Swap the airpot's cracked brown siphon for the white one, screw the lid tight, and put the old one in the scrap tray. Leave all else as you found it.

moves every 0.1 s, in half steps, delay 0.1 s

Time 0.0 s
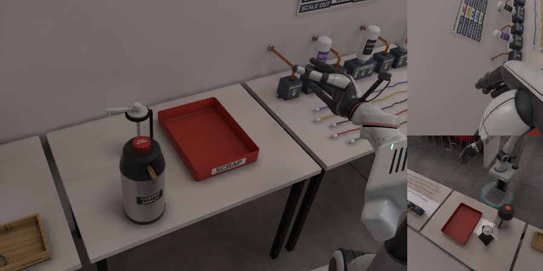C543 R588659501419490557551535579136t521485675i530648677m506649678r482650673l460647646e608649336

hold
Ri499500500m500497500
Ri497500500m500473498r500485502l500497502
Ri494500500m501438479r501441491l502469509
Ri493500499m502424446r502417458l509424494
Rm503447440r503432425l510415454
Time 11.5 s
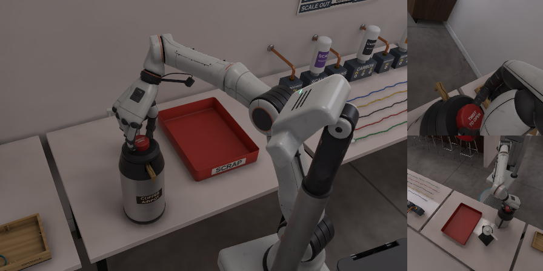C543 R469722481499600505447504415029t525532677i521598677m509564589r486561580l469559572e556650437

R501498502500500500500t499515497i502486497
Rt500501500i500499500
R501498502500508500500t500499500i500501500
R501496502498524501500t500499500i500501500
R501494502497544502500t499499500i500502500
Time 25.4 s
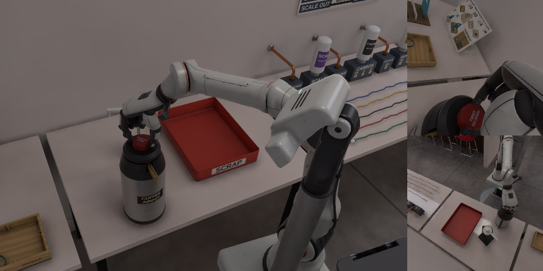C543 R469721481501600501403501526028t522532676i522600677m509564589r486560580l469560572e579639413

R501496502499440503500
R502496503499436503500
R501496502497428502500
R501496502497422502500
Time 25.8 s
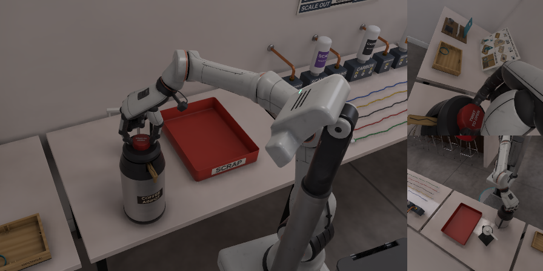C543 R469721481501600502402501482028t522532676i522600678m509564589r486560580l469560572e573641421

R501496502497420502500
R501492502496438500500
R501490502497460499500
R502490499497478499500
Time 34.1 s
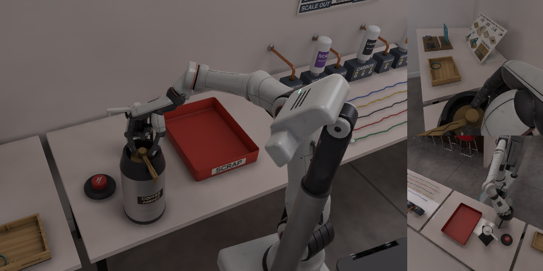C543 R470733482492591459402501520020t521537676i522595678m509561605r486557594l470555585e568644430

Rt500504500i500494500
Rt500504500i501494500
Rt500504500i501497500
Rt500504500i500500499
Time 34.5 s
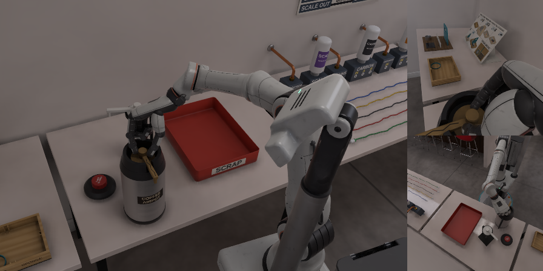C543 R470734482492591459402501520012t521542677i522589679m509561605r486557594l470555585e568644430

Rt500503499i500494498
Rt501511497i502485496m500500496r500501497l501501497
R502494499t501518494i503477493r500500496l501501496
R503480498t502521493i504477492m500500495r500500496
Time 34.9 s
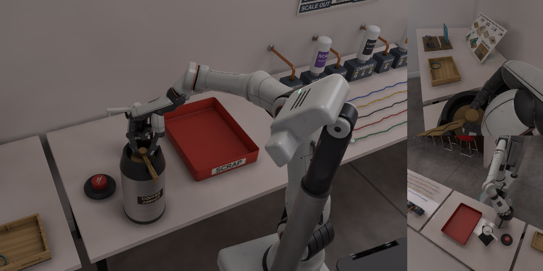C543 R470734482492591459402501520010t522543676i522587678m509562603r486557592l470556583e568644430

R503460498t502522493m500500495r500500496l501501496
R504438500i503478493r500500496
R502420499m500500496r500501496l501501497
R498398494504498500500m500500496r500501496l500501497
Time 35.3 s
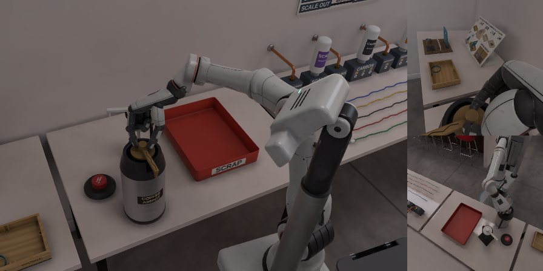C543 R470724482492591459402500520009t521544676i522586678m509562598r486557587l470557578e570643429

R497386488508498497500
R492376477511500495500m500500496r500501496l500501497
R488382467513500491500m500500496r500501496l500501497
R483386454518498491500
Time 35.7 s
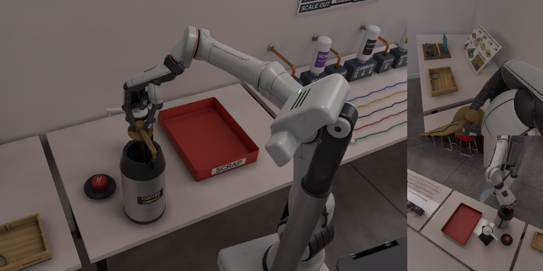C543 R468700479494594465402501521010t521543676i522586678m509562593r486558583l470558575e573641423

R478390443520498490500m500501497r499502498l500501498
R472398430520498490500
R466406422522498490500
R465420420522498490500m500501499r500502499
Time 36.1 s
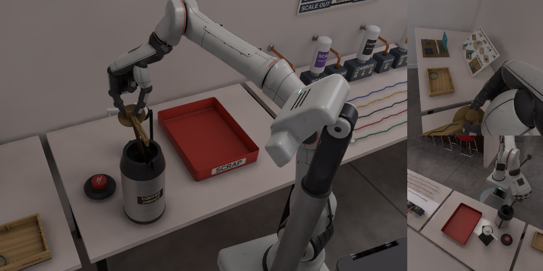C543 R463678468501598480402506521010t521543676i522586678m509563590r486560580l469560572e574640417

R466436422521500491500
R476458440515500493500
R487474461509498496500
R496488483
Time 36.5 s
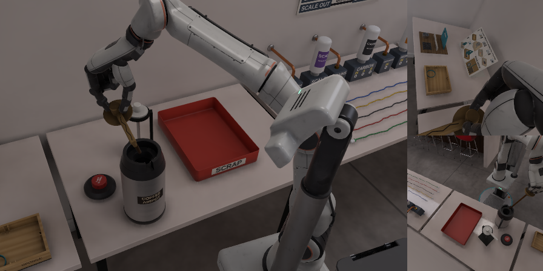C543 R457666454507600494403508522010t521543676i522586678m509564589r486561579l469560572e571641414

hold
hold
hold
R513494509494508499500
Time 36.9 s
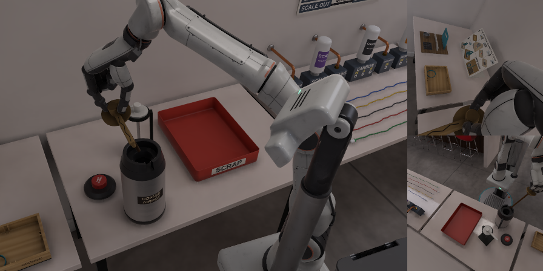C543 R456665453507600495403508521010t521543676i522586678m509564589r486561579l469560572e570641414

R526490522492518498500
R545490540486532497500
R561496554480546494500
R574508567470558493500
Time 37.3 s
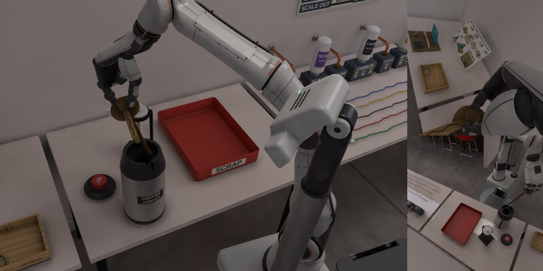C543 R463664458507599485408512538010t521543676i522586678m509564589r486561579l469560572e572640414

R582524576463566490500
R585534576457570489500
R584544575455572489500
R580552572456572490500
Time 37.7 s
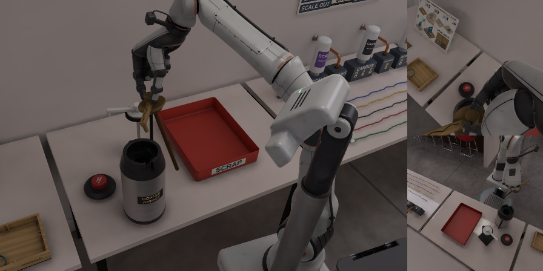C543 R479670472496589455438534571010t521543676i522586678m509564589r486561579l469560572e576640415

R576556567456568490500
R577558565454568491500
R577560565452570492500
R576560563454568494500
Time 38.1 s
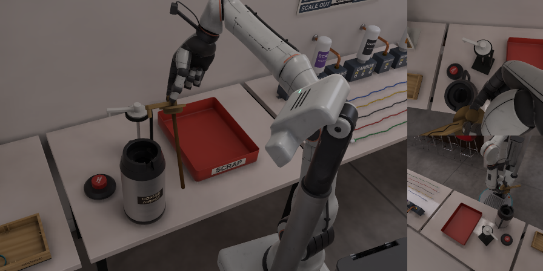C543 R494681486470570435481562576010t521543676i522586678m509564589r486561579l469560572e579640418

R579564561452568495500
R581564560453570497500
R580562558453568497500
R583564556451568498500
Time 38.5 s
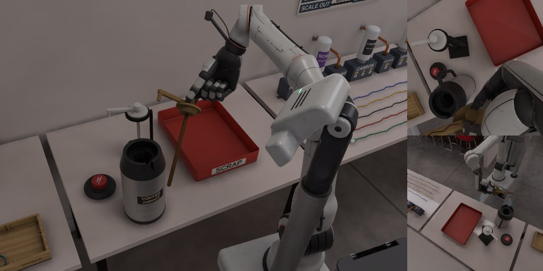C543 R509693500436547439516586549010t521543676i522586678m509564589r486561579l469560572e581640422

R582564554453568501500
R586564552455568500500
R590568552453570501500
R592568550454570503500
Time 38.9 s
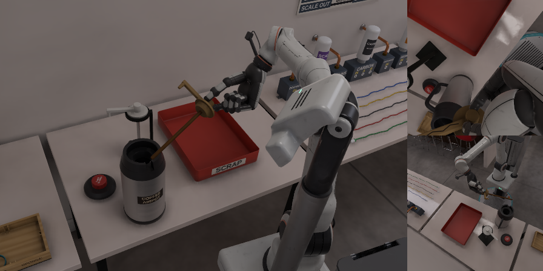C543 R525707514410528467529596503010t521543676i522586678m509564589r486561579l469560572e584641427

R595572548454570503500
R597572544456568505500
R599574543457570504500
R597572540459568503500
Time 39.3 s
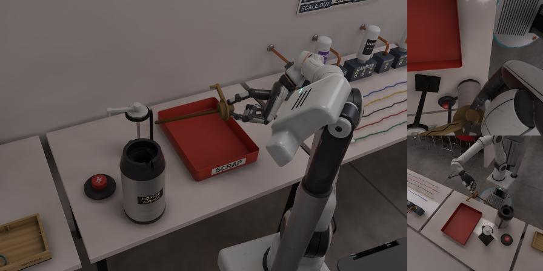C543 R546722527403520510514589457010t521543676i522586678m509564589r486561579l469560572e590643433

R596574536462566503500
R598574535463564502500
R596574531466562503500
R596576531469562501500
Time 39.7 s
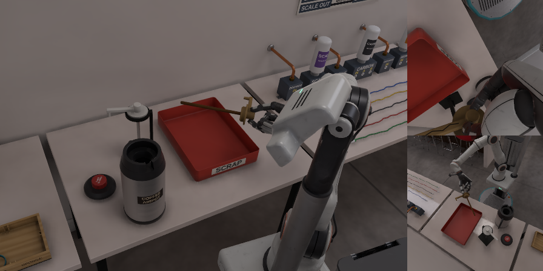C543 R567739538417526549484573433010t521543676i522586678m509564589r486561579l469560572e596645438

R595576529471560499500
R592578529475558497500
R588582529476556496500
R583590530481552496500
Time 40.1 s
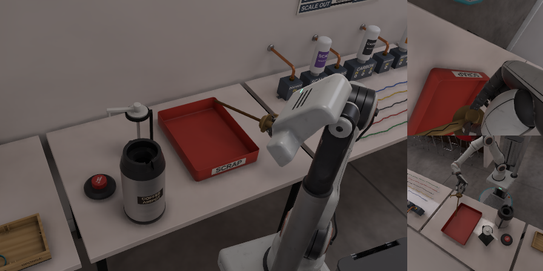C543 R589757546445539573453558433010t521543676i522586678m509564589r486561579l469560572e603649444

R572594527487542494500
R551598520491530494500
R529598512496518493500
R509582503
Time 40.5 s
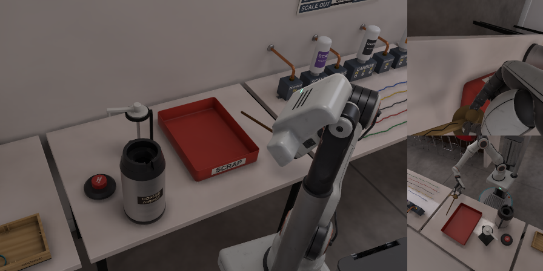C543 R604780552467548581437552443010t522543676i522586678m509564589r486561579l469560572e610655452

R500562500501502497500
R497546499
R497534499
R498528497
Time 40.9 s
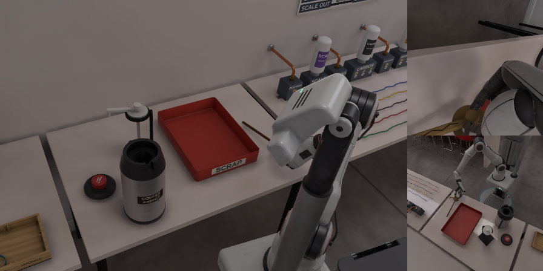C543 R605793553469549581436553444010t522543676i522586678m509564589r486561579l469560572e614662460

R498524497
R499512498
hold
hold
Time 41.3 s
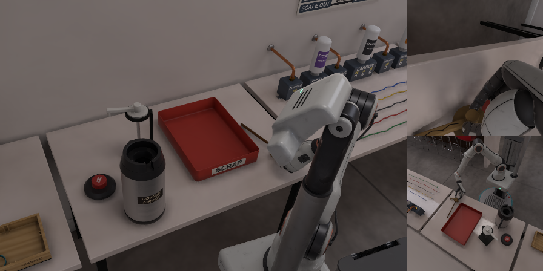C543 R605798553469549582436553444010t522544676i522586678m509564589r486561579l469560572e615665462

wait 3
R496498498
hold
R496498498
hold
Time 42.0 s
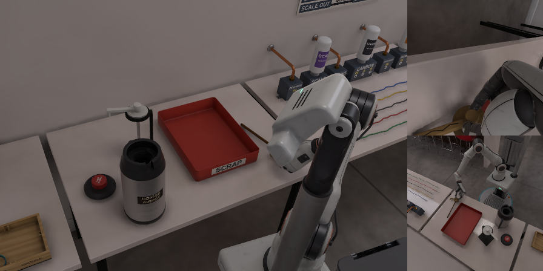C543 R605798553469549582436553444010t522544676i522586678m509564589r486561579l469560572e614664462

hold
hold
R499494498t501511497i502489497
R499490498t501500500i500499500
Rt500499500i500501500
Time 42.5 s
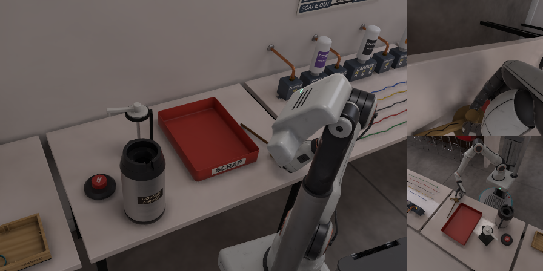C543 R605797553469549582436553444011t522543676i522586678m509564589r486561579l469560572e614664462

R502492496t500499500i500501500
R509482485t499499500i499502500
R519468471t499498500i499502500
R529454456502498499500t499491500i499510499m500498506r500497504l501498504
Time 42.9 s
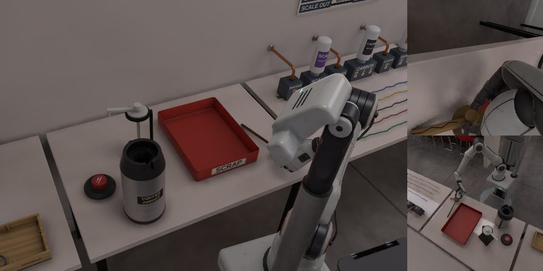C543 R606795552469549582437553444014t522541676i522589679m509564589r486561579l469560572e614663460

R525446451502492496500t500487500i500515499m500499505r500496505l500498504
R485446465501470487500t500490500i500512499m500498511r500497509l501497508
R438452488503446475500t500496500i500505500m500500507r500499507l500499505
R408456504503430465500m500500508r500499505
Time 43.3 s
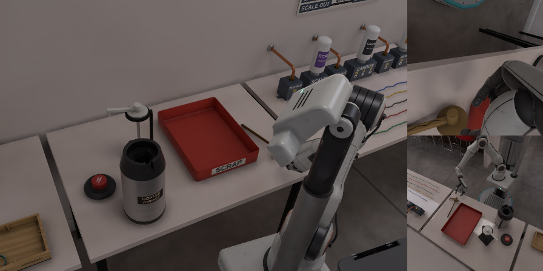C543 R608785542464549579444557439032t521529676i521603678m509562596r486557585l469557577e612655451

R401458509507426462500m500500505r500500503l500500502
R398454511508424461500m499500503r500500503l501500502
R399454510510426460500m499500502r500500503l501500502
R399450513513426461500l501500502
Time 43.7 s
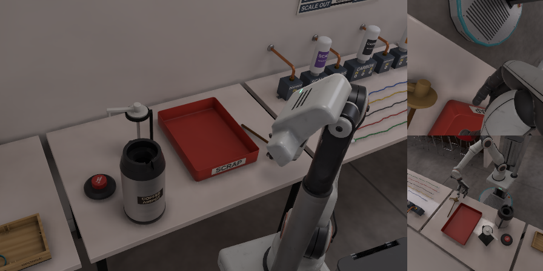C543 R587776542442559556499568427033t521529676i521604678m509562604r486557591l469556581e599651450

R395446515516426461500m500500501
R391442515517428460500r500500501l500499502
R385436517521428463500
R378432514523430466500
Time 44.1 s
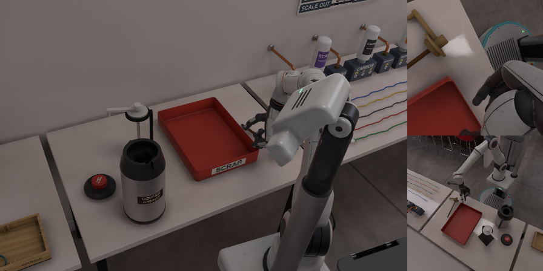C543 R565765544438573530555567451032t521529676i521604678m509562605r486557594l470556584e586648446

R376430511524434470500
R376432506523438473500
R377434501524442478500
R375436494526444481500
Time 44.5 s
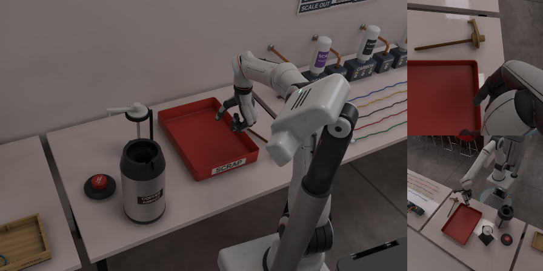C543 R539751546447584513584554498032t521529676i521604678m509562605r486557594l469555584e575647441

R379438489525446484500
R377436486525446487500
R379434485523448488500
R383432485524450489500
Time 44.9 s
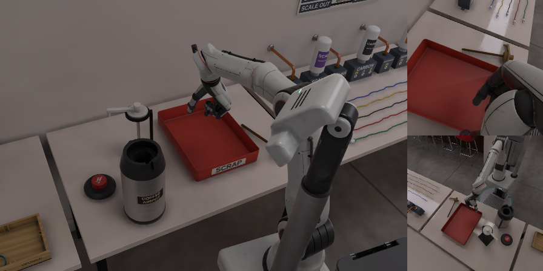C543 R512737544455589508582537543032t521529676i521604678m509562605r486557594l469555584e569646435

R383430485528450492500
R383428485529452493500
R389428486529456493500
R396440490529460493500
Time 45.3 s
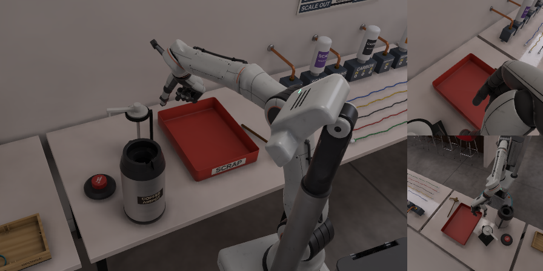C543 R486722541461592510562519576032t521529676i521604678m509562605r486557594l469555584e563646432

R405460497528466496500
R431504504519480500500
R460542509507492503500
R479554511
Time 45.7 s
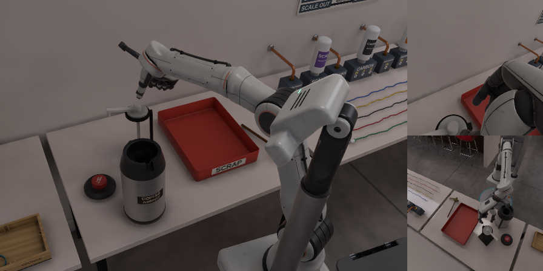C543 R465714540463591517542500591032t521529676i521604678m509562605r486557594l469555584e558647431

R489542509
R498522504
R503506501
hold
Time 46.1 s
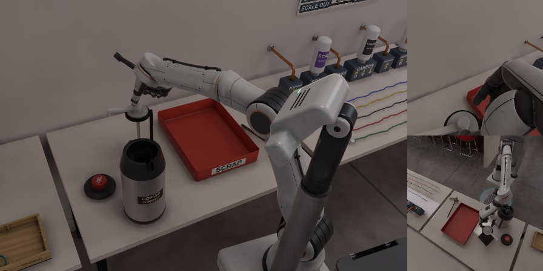C543 R461724542462591517541500591032t521529676i521604678m509562605r486557594l469555584e554650434

R504500500
hold
hold
R504498500
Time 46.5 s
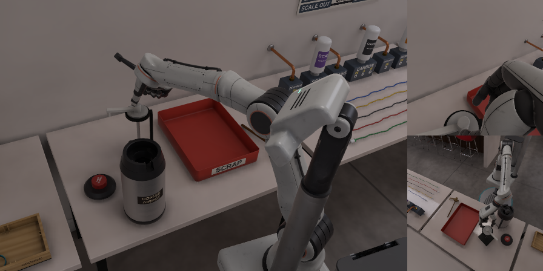C543 R461724542461591517541500591032t521529676i521604678m509562605r486557594l469555584e554650434

R507498500
hold
hold
hold
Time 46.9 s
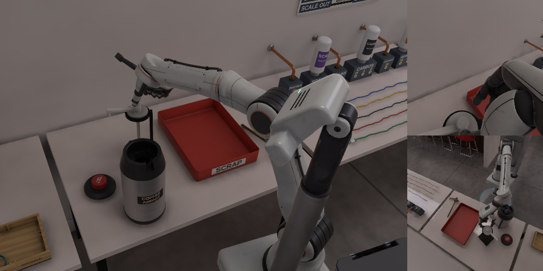C543 R461724542461591517541500591032t521529676i521604678m509562605r486557594l469555584e554650434

R499508498t500505500i500495500
R494520499
R491528501502498499500i500495500
R489526502t500504500i500495500
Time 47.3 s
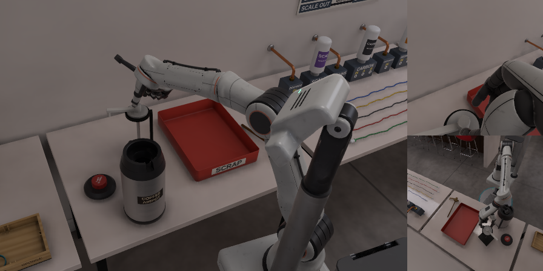C543 R460726542462591517541500591027t521533676i522601678m509562605r486557594l469555584e553650434

R491526501i500495500
R492526503t500504500i500495500
R495518503t500504500i500495500
R497510502t500504500i500495500
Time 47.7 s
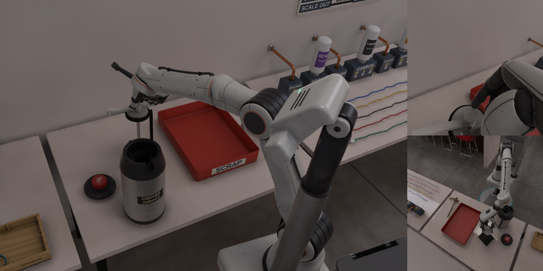C543 R458733543462591517540500591021t522537677i522595678m509562605r486557594l469555584e551652436

R500504500t500504500i500495500
Rt500504500i500494500
Rt500504500i500494500
Rt500504500i500499500
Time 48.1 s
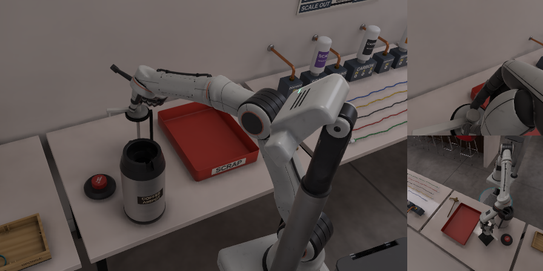C543 R457735543462591517541500591013t522542677i522589679m509562605r486557594l469555584e550653437

Rt500502500i500496499
Rt500506498i501492497m500500498r500501497l501500498
Rt501511497i502487496m500500495r500500496l501501496
Rt501512496i502487496r500500496
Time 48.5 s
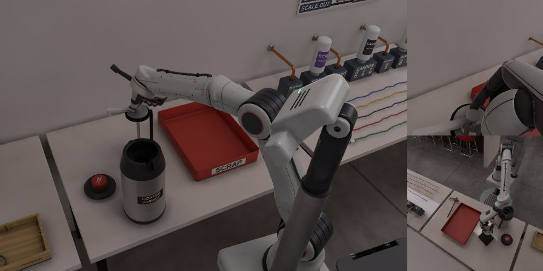C543 R457735543462591517540500591010t522543677i522587678m509562604r486557592l470556583e550653437

Rt500513497m500500495r500500496l501501496
Rm500500496r500500496l501501497
Rt501512497m500500496r500500496l501501497
R502494499m500500496r500501496l500501497
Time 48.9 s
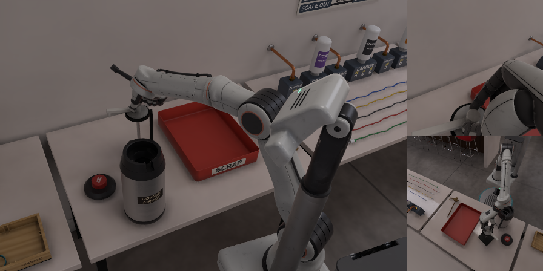C543 R457735543462591517540500591010t521543676i523586678m509562598r486557587l470557578e550653437

Rm500500496r499501496l500501497
Rm500500496r499501496l500501497
R503498498m500500496r499501496l500501497
Rm500501496
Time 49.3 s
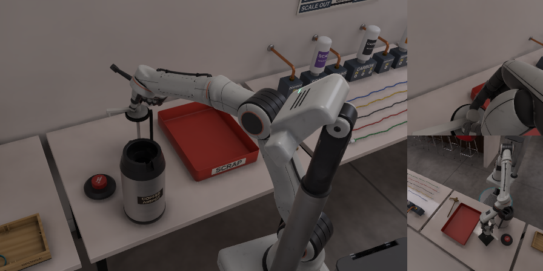C543 R457734543462591517540500591010t521543676i523586678m509563593r486558582l470559574e550653437

R503486498r500502498l500501498
R502468499
R502444499
R503426498498500501500r499502499
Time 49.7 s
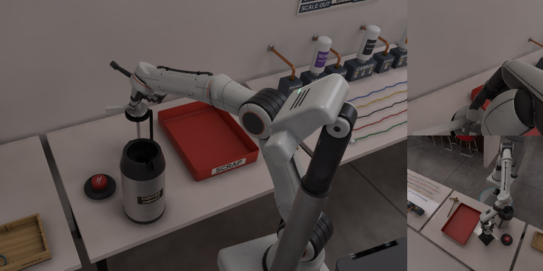C543 R457730543462591517541500591010t521543676i523586678m509564590r486560580l469560572e550653436

R507402500498500504500
R512384504497500507500
R521376508496500512500
R534376512494500516500
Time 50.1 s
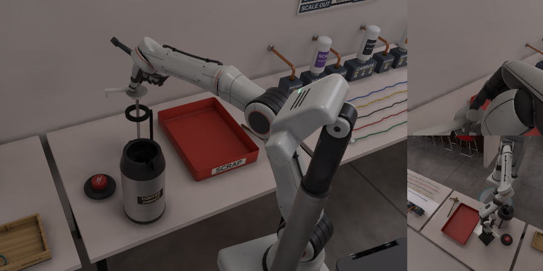C543 R458709544458590516541502591010t521543676i523586678m509564590r485561579l469560572e553650435

R547382515493500519500
R559386522492498521500
R574396526490498525500
R586404530491500527500
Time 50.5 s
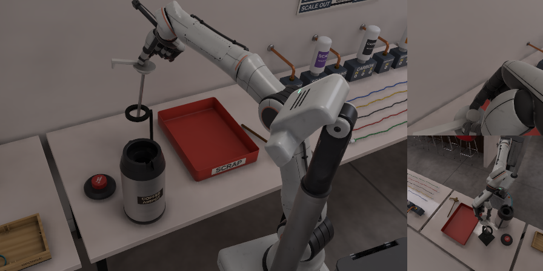C543 R468684547446583511539513591010t521543676i523586678m509564590r485561579l469560572e561647433

R576420511495490518500
R547440470500468500500
R518456429506448484500
R497468400513436475500
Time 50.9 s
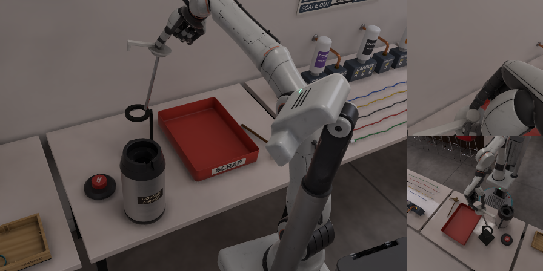C543 R480669545440580499523519595010t521544676i523586678m509564590r485561579l469560572e570644431

R488472384516428473500t503512497i501488497
R488472382518424476500
R491472378520420480500
R492474377520420483500
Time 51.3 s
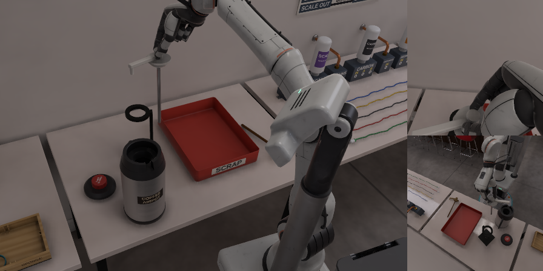C543 R479664519462591484472505596010t522543676i522587678m509563589r485561579l469560572e575641423

R491476378517422489500
R489480376516420492500
R489484372515418497500
R490490373513420501500
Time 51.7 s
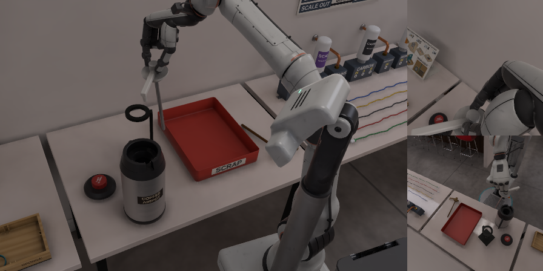C543 R478659492481597482423497564010t523543676i522587678m509563589r485561579l469560572e579640415

R493496388508430505500
R495500403502442506500
R497502428497458507500
R500500455494474506500
